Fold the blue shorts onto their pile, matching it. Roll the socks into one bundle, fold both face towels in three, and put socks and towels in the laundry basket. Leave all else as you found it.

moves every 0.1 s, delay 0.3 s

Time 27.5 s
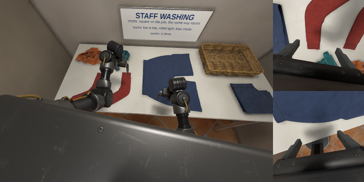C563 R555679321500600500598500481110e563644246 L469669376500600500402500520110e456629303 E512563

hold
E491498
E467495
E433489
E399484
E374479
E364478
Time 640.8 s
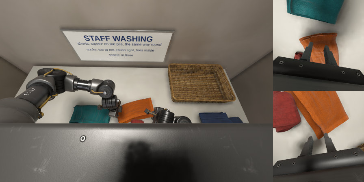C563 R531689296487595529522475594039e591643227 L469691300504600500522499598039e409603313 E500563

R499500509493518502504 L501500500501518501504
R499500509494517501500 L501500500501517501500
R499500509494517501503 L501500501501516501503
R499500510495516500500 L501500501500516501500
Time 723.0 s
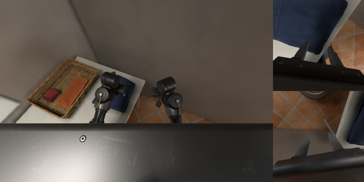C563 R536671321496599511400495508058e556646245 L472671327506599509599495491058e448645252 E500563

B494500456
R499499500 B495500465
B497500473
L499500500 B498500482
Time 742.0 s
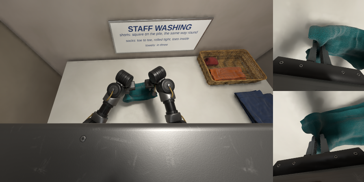C563 R528673341498599513401500483012e551641265 L485673334498599513599500516013e446642265 E500563

R503482516502495500500e505496515 L504482508502494500500
R503483517503494501500e502495515 L504483508502494500500
R502484516503494500500e500495513 L504483508502494500500
R502489511e499496509 L503489505502496500500
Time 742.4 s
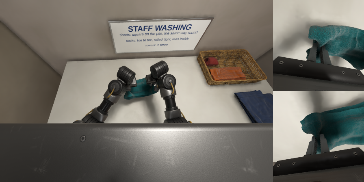C563 R530666347496599516403500477012e551640270 L487666337496599517598500522012e446640270 E500563

Re499498504
R500499500
hold
hold
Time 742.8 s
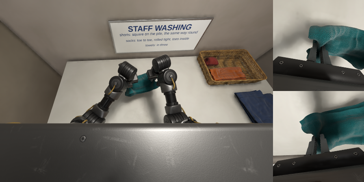C563 R530661352495598519404501471012e551638274 L488661339494598519596500529012e446639274 E500563

L500500500
hold
hold
B498500500
B488500500
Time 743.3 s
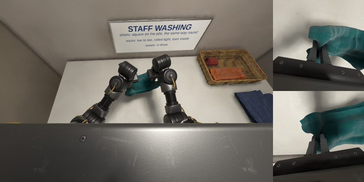C563 R530661352495598519404501471012e551638274 L488661339494598519596500528012e446639274 E500563

B473500500
B458500500
B448500500
B446500500
B451500500
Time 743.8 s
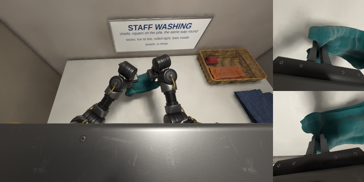C564 R530662351495598518404500471012e551638269 L488661338494598518596500528012e447639269 E500563

B460500500
B477500500
B492500498
B501500494
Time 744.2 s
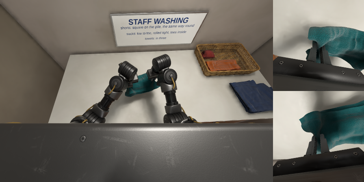C563 R530660353495598519404501471012e551639274 L488660340494598520596500528012e446639274 E500563

B502500486
B502500478
B502500469
R502498497 L502498497 B503500462
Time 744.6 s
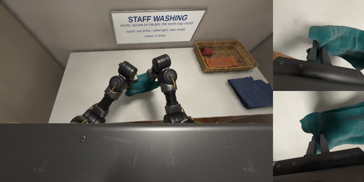C563 R530661352495598519404501471012e552638273 L488661339495598519596500528012e447639274 E500563

B503500455
L501501502500501500500 B504500449
B504500442
L501500500 B505500436
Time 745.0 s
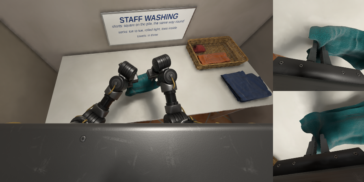C563 R530660353495598519404501471012e552638274 L488661340494598519596500529012e447639276 E500563

B505500431
B506500426
R501500500500500500504 B506500423
R501500500 B506500419
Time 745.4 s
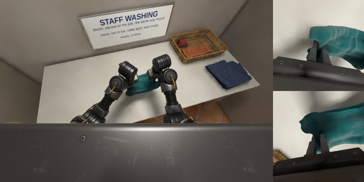C563 R531661352495598519404501471012e553638272 L488661340495598519596500528012e448639275 E500563

B506499417
B506499414
L501499499 B507499412
B507499413
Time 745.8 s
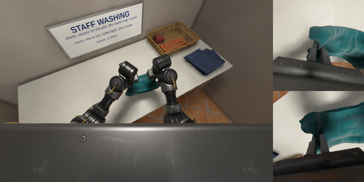C563 R531661352495598519404501471011e553638272 L488661339495598519596500528012e448639276 E500563

B507499414
B506499414
R500500499500501500504 B506499417
R500499499 B506499419
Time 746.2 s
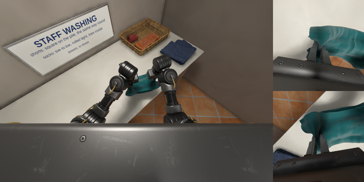C563 R531661352495598519404501471011e553638272 L488661340495598519596500528012e448639276 E500563

B506499422
B506499425
B505499431
B505499435
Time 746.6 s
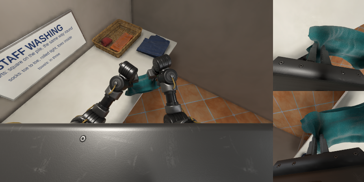C563 R531661352495598519404500472010e553638273 L488661340495598519596500528012e448639276 E500563

R499500499501500500504 L499499499 B504499441
B504500447
R499500500500500500500 B503500453
L499500500 B503500460
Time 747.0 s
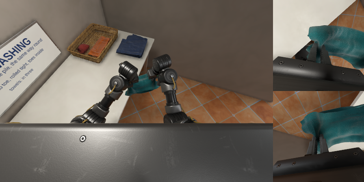C563 R531661352495598519404500472009e552638273 L488661340495598519596500528012e448639275 E500563

B502500468
L499500500500500500504 B502500476
L499500499 B501500484
R498499499 L498500499 B501500491
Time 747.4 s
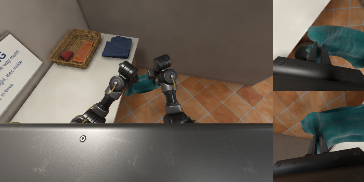C563 R530661352495598519404500471009e551638273 L488661340495598519596500528012e447639275 E500563

B502500498
B507500500
R500500501500500500500 B515500501
B523500501
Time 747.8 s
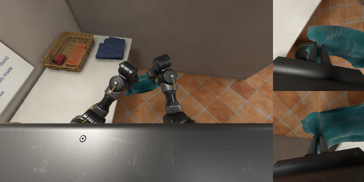C563 R530661352495598519404500471009e551638274 L488661340494598519596500528012e446639274 E500563

B531500501
B538500502
B545500502
B551500502
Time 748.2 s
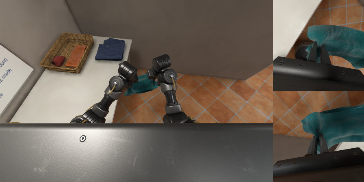C563 R530660353495598519404500471009e551638277 L488661340495598519596500528012e446639277 E500563

B556500501
B561500501
B566500500
B570500500
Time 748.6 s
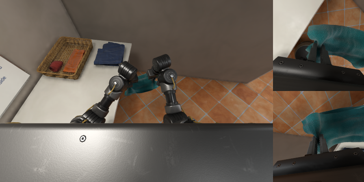C563 R530661353495598519404500471009e551638277 L488661340495598519596500528012e446639277 E500563

B571500500
B574500501
B575500501
B575500500
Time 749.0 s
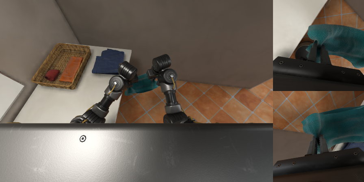C563 R530661352495598519404500471009e551638277 L488661340495598519596500528012e446639277 E500563

B573500500
B572500500
B569500500
B566500500
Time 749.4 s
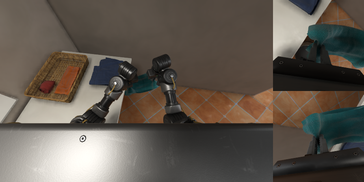C563 R530661352495598519404500471009e551638277 L488661340495598519596500528012e446639277 E500563

B564500501
B559500501
B552500500
B547500500
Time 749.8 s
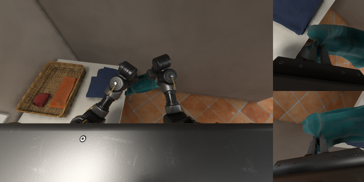C563 R530661352495598519404500471009e551638277 L488661340495598519596500528012e446639277 E500563

B540500500
B533500500
B525500500
B518500500
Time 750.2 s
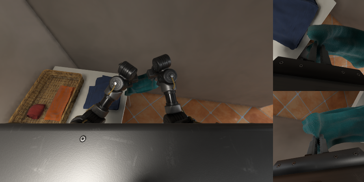C563 R530661352495598519404500471009e551638275 L488661339495598519596500528012e446639275 E500563

B510500500
B503500501
B501500506
B502500515
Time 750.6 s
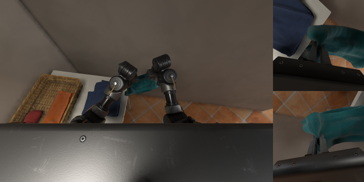C563 R530661352495598519404500471009e551638273 L488661339495598519596500528012e446639273 E500563

B503500526
B504500535
L498500501 B505500543
R498499500 B507500551
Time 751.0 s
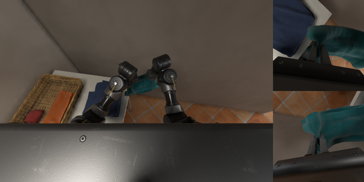C563 R530661353494598519404500471009e550638275 L488661340494598519596500528012e445639274 E500563

L499499499500499500500 B507500559
R498500500500499500500 B508500566
R499500500 B509501571
R499500500 L499500500 B510501576
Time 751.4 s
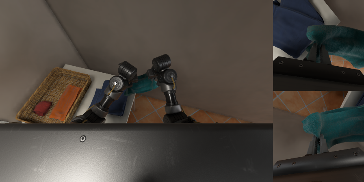C563 R530661353495598519404500471009e550638275 L487661340495598519596500528012e445639273 E500563

B510501580
B510501583
B510501584
B511501587
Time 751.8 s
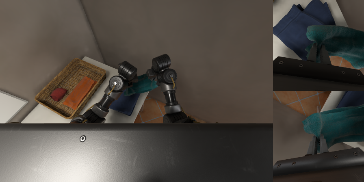C563 R530661352494598519404500471009e549638276 L487661339494598519596500529012e445639272 E500563

B511501586
B510501583
B510501582
B510501578
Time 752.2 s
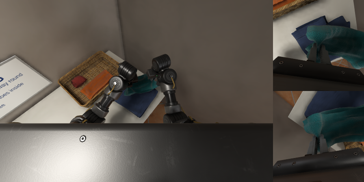C563 R530661353494598519404500471009e549638276 L487661340494598519596500529012e445639273 E500563

B509501573
B508501568
B508501562
B507501556
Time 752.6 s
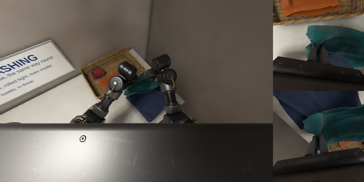C563 R530661352495598519404500471009e549638275 L487661340494598519596500529012e445639273 E500563

L501500500500500500504 B506501549
R501500500500500500504 B505500540
L501499499 B504500532
B503500523
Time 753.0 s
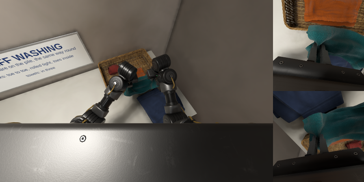C563 R530661352495598519404500471009e550638275 L487661339494598519596500529011e446639273 E500563

R501499499 B501500514
R502499499 L501500500 B503500506
B512500506
L501500500 B528501513
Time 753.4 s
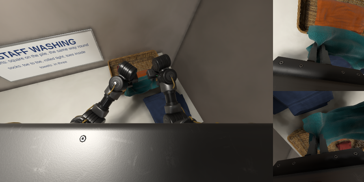C563 R530661353495598519404500471008e551638274 L488661339495598519596500529011e446639273 E500563

B542501520
B549501522
R498503506 B546501520
B536501517
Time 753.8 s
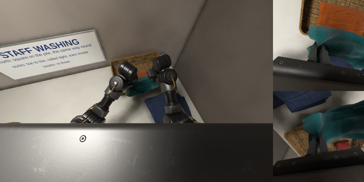C563 R530660354494598520404500471008e550639280 L488660341494598520596500529011e445639279 E500563

R500497494 B519500509
hold
hold
hold
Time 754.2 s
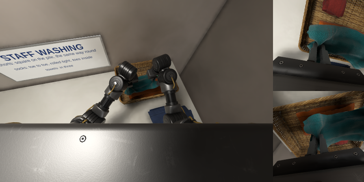C564 R530661351495598518404500471008e551638271 L488662338495598518596500529011e447639271 E500563

hold
hold
hold
hold
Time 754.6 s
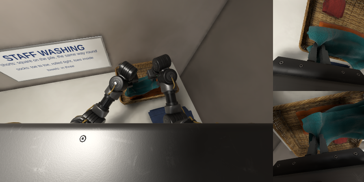C563 R530660353494598519404500471008e551639276 L488660340494598519596500529011e446639276 E500563

hold
hold
hold
hold
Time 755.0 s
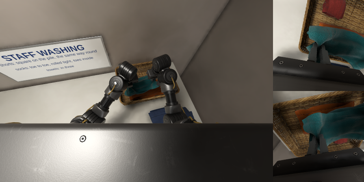C563 R530661352495598519404500471008e551638273 L488661339495598519596500529011e447639274 E500563

hold
hold
hold
hold
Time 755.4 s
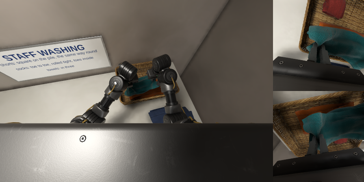C563 R530661352495598519404500471008e551638273 L488661339495598519596500529011e447639273 E500563

hold
hold
hold
hold
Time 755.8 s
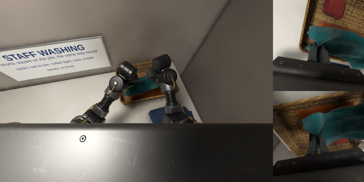C563 R530661352495598519404500471008e551638274 L488661340494598519596500529011e447639274 E500563

Le508501495
Le514501492
Le516501491
R502501500 L501500500e514500494
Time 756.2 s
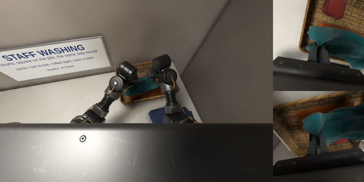C563 R530661352495598519404500471008e551638274 L488661340494598519596500529011e447639273 E500563

R507504501501500500500 L507504501501500500500e509500498
R512508502 L512509502
R515511502502501501500e501503494 L514511504502501501500
R515512502e501502493 L514511504
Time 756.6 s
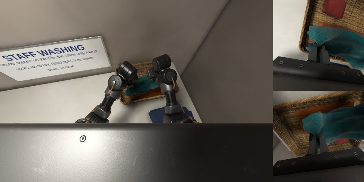C563 R531661352495598519404500471008e551639273 L488661340494598519596500529011e453639271 E500563

R514512502502500500500e501502494 L513511503
R513511503502500500500e502502496 L513511503502500500500
R513511502e502502496 L512511503
R512511502e503501497 L510511503
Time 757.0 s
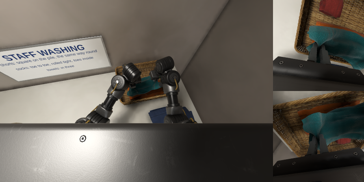C563 R536665353494598521404500472008e552640271 L493665341494598521596501528011e452638273 E500563

R510511502501500500500e504501498 L509511502501501500500
R509512502e504501498 L508511502
R507512502501500500500e505502498 L506511502
R506511502e505501499 L504511503
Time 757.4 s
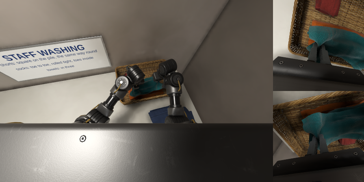C563 R541670354494597522404500472008e553640270 L498670342493597522596500528011e452638275 E500563

R505511502501500500500e505501500 L503512502
R504511502 L502511502501500500500
R502512502 L501511502
R501512502 L500511502
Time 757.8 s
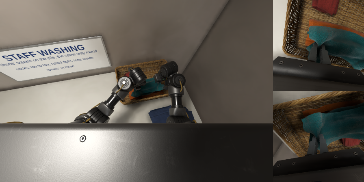C563 R543674355494597523404500473008e555640270 L500674343493597523596500527011e452637276 E500563

R501512502 L500512501
R501511502 L500512501
R501511502 L500511502
R501510502e508499505 L500510502
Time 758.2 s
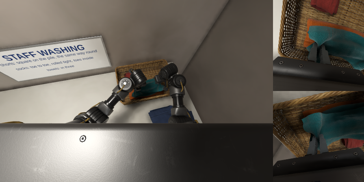C563 R544679356494597524404500473008e558641270 L500679344493597524596500527011e450637277 E500563

R500510503500500500500e508498507 L500509503499500500500
R499508504e507497509 L499509504
R499508505498500500500 L499508505498500499500
R499507506 L498508506498500499500
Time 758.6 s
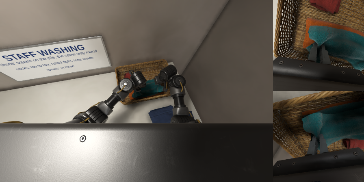C563 R545683357494597524404501473008e562641271 L501683345493597524596500527011e450637278 E500563

R498507507497500500500 L498507506497500499500
R498506508497500499500 L497507507497500499500
R498507507496500499500 L497507507497500499500
R499507506496500499500 L497507506497500499500
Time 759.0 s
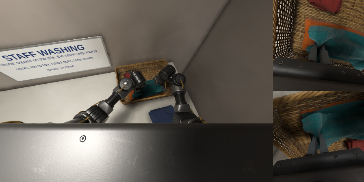C563 R544686359494597522404500473008e563639275 L500686347494598521596500527011e451636279 E500563

R499507505496500499500 L498507505497500499500
R500507504497499499500 L499507503496500499500
R500508502497499499500 L499508502496500499500
R500510501496500499500 L499509501496500499500
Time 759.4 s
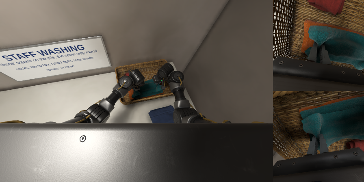C563 R544689361495599517404500473008e564637281 L499689349495598517596500527011e453635280 E500563

R500510501496500499500 L499510501496500499500
R500510502496500498500 L499511501496500499500
R500511501496500498500 L499511501495500499500
R500511501495500498500 L499512500495500499500
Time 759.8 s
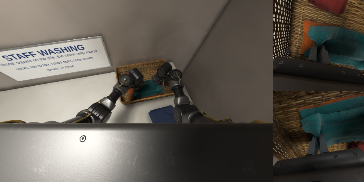C563 R543692363496599512404500473008e564635285 L498692350497599512596500527011e455634282 E500563

R500512500495500499500 L500512500495500499500
R500511500495499499500 L500512500496500499500
L500508500497500499500
R500503500
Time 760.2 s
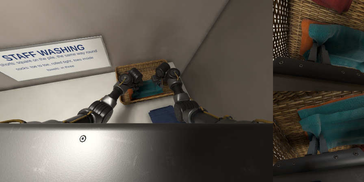C563 R543697363499600506404500473008e565632289 L498697350498600505596500527011e457632284 E500563

hold
hold
R501501500
hold
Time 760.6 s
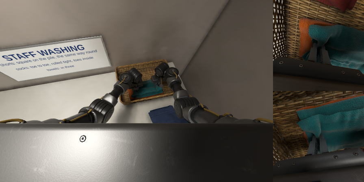C563 R543699363499600502404500473008e565631291 L499699351500600502596500527011e458631286 E500563

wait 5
R500502500
R501502500500500500510 L499501500500500500510
R502501501500500500505 L498501499500500500505
R503500501500500500506 L496502499500500500509
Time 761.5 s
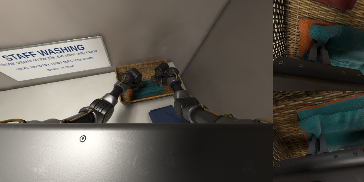C563 R543699363499600502404500473008e565631291 L499699351500600502596500527011e458631286 E500563

R503500501 L496501499
R503500501499500500509 L495501499500500500509
R503501501 L495501499
R503501502500500500505 L496502498499500501505
